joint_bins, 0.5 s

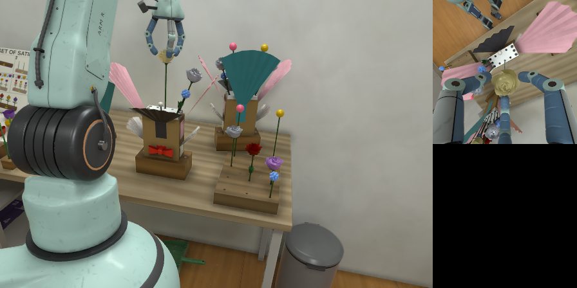R joints 31 20 74 4 86 -32, 430 -247 354, -11 7 -99, 99 2 -11, 54, tips 0 -35 147, 30 18 146, -30 18 147. Torso joints 273. Base. Camera -524 -73 570, 83 -31 -47, -31 -95 7

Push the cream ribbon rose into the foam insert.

128 129 121 128 135 128 96 128 128 128 128 128 128 128 128 128 128 128 128 128
